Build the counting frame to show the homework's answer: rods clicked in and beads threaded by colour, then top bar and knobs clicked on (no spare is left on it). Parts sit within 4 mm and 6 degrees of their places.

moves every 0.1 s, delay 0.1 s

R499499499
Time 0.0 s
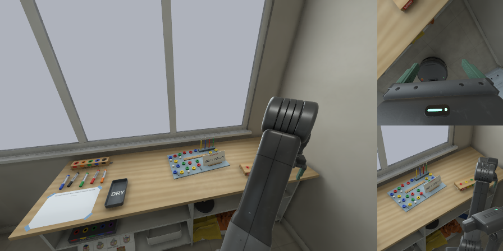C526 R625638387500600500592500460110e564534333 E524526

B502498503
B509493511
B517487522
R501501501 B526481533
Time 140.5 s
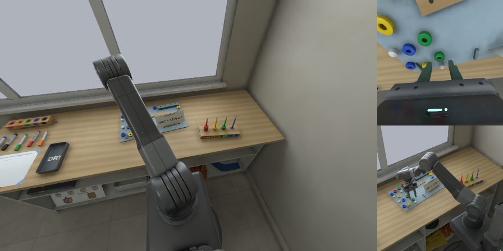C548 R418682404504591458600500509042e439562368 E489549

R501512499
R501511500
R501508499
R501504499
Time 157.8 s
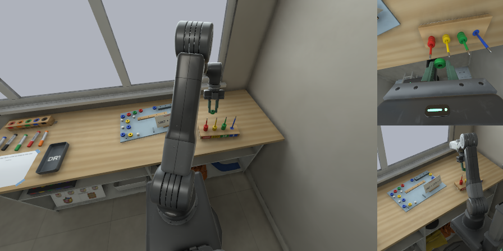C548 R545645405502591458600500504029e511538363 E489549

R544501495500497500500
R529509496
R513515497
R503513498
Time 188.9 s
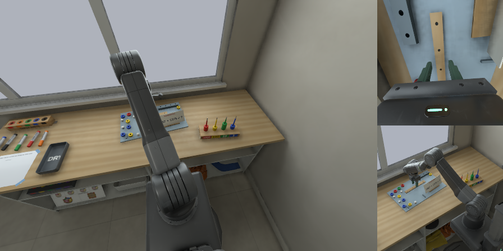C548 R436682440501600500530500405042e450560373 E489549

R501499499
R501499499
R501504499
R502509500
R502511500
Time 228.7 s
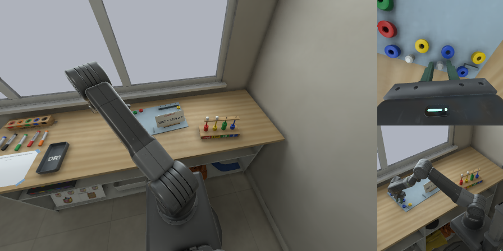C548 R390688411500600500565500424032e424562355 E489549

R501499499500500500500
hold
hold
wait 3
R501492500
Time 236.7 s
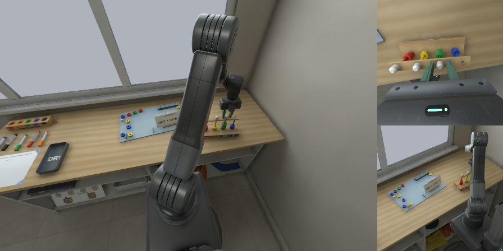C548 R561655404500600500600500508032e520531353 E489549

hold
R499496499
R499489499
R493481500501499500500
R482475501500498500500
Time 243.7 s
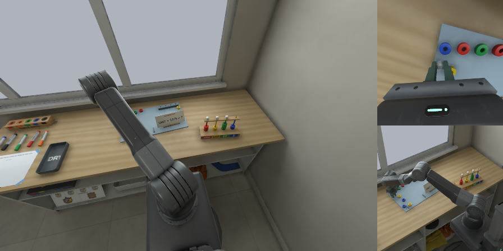C548 R385680428500600499582500557017e425570361 E489549

R528463496500502500500
R540471495500503500500
R548480495500504500500
R551487494500504500500
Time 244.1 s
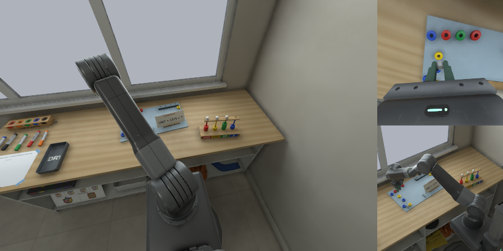C548 R401668426500600500585500553017e435554359 E489549

R552490493500504499500
R552491493500504499500
R552491494500504500500
R552491494500504500500
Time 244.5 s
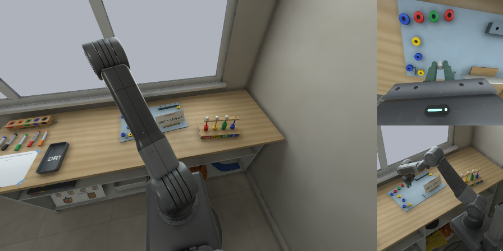C548 R424664423500600500588500548017e447543358 E489549

R552491493500504500500
R552492493500504499500
R552491494500504499500
R551491494500504500500
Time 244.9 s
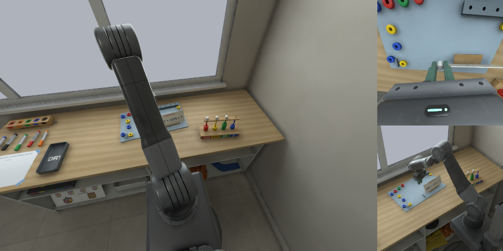C548 R446660421500600500591500543017e459536356 E489549

R552491493500504500500
R552492494500504499500
R552491494500504499500
R551491494500504500500
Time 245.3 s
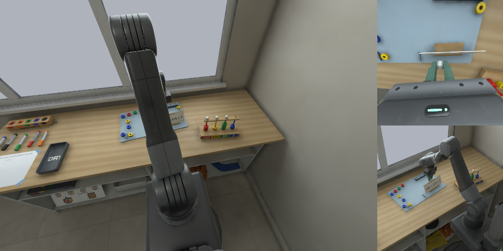C548 R469657418500600500593500537017e472530354 E489549

R551491493500504500500
R551492493500504499500
R551492494500504499500
R551491494500504500500
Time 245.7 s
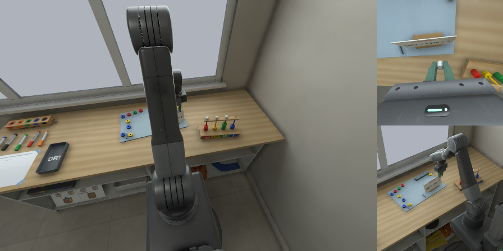C548 R492653415500600500595500531017e483527353 E489549

R552491493500504500500
R551491493500504499500
R551491494500504499500
R551491494500504499500
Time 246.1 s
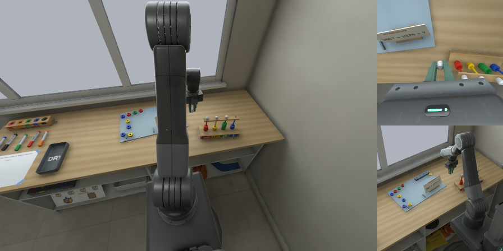C548 R515649413500600500597500525017e495525350 E489549

R551492493500504500500
R550492493500504500500
R551491494500504499500
R551491493500504499500
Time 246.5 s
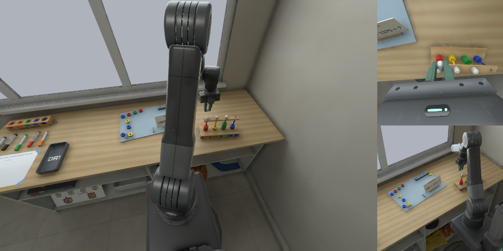C548 R537646410500600500598500519017e506525349 E489549

R550491493500504499500
R550491493500504500500
R550491494500504500500
R550494494500504499500
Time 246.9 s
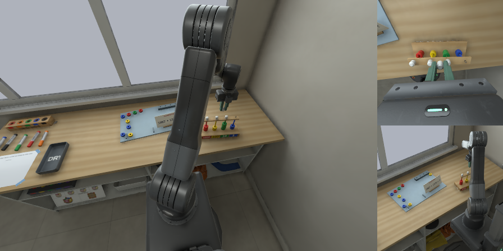C548 R560642408499600500599501513017e517527348 E489549

R544503494500503499500
R536513494500502499500
R521518496500502499500
R508518498
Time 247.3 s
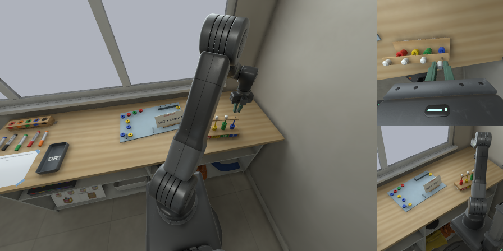C548 R576647406500600500600500509017e526532351 E489549

R501513499
R499507499
hold
hold
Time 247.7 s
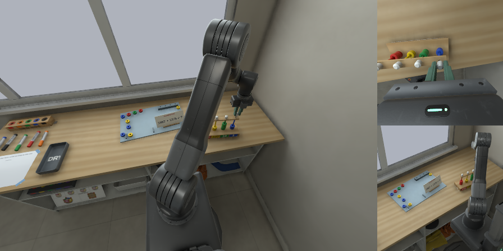C548 R576651406501600500600499509017e527534353 E489549

R500499499
hold
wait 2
R498499498
R497499498
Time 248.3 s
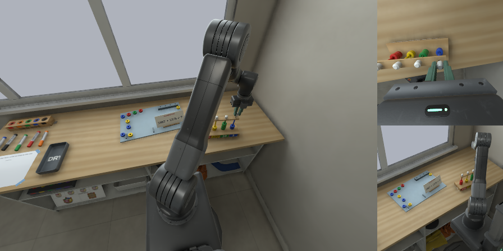C548 R576651405501600500600499509017e527534352 E489549

hold
hold
hold
R500501499
R499502500
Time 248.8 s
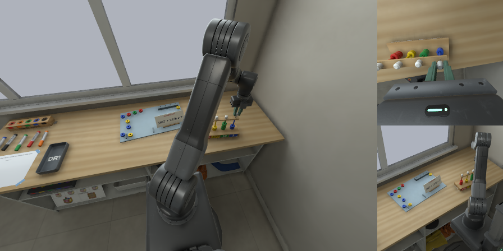C548 R576651405501600500600499509017e527534353 E489549

R499503500
R499505499
R499506498
R499507498
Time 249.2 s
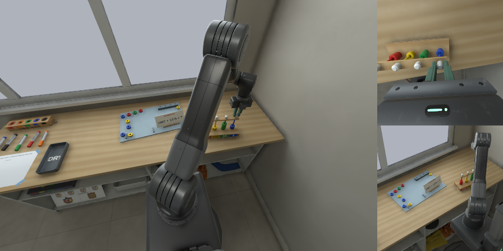C548 R576654406501600500600499509017e527535354 E489549

R500507499
R500507499
R499508499
R499510499
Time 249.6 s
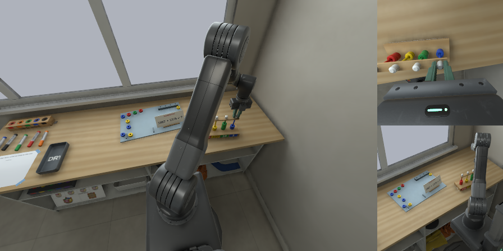C548 R576655406501600500600499509017e528536355 E489549

hold
hold
R499506499
R499502499
R499499499
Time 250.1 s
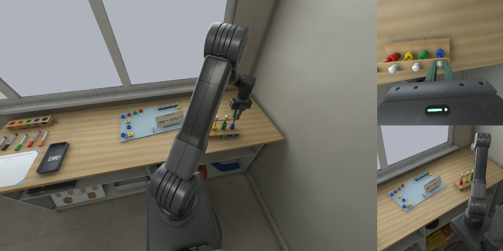C548 R576656406501600500600499509017e528536355 E489549

R499497499
R499496499
hold
hold
hold
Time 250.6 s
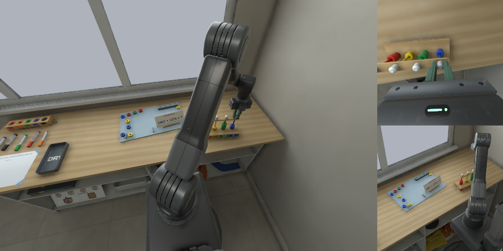C548 R576655405500600500600500509017e528536354 E489549

hold
R500496499500500500515
hold
hold
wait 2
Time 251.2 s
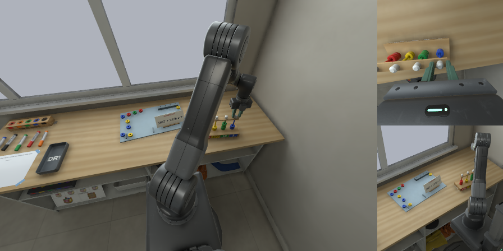C548 R576654406500600500600500509032e528536354 E489549

hold
R499496499
R499488499
R499476498501500500538
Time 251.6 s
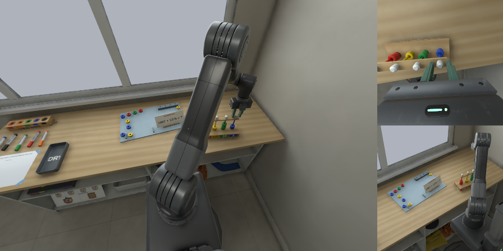C548 R576653406500600500600500509032e527535353 E489549

R499463495
R500456489500500500500
R501457482
R501465480
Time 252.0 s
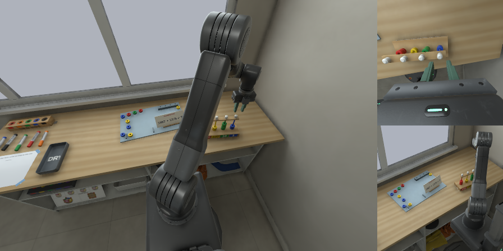C548 R576637402500600500600500509051e523526344 E489549

R500475482
R500484488
R500492493
R500497496
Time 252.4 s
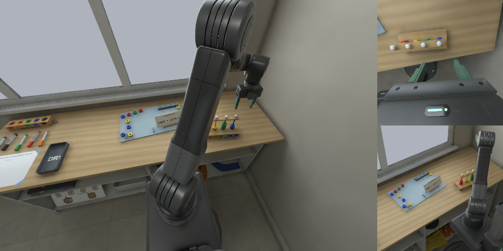C548 R577627396500600500600500509070e521522338 E489549

R499498498
hold
hold
hold
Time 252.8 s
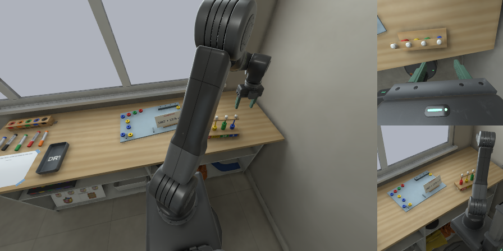C548 R577627396500600500600500509070e521522338 E489549

hold
hold
hold
hold
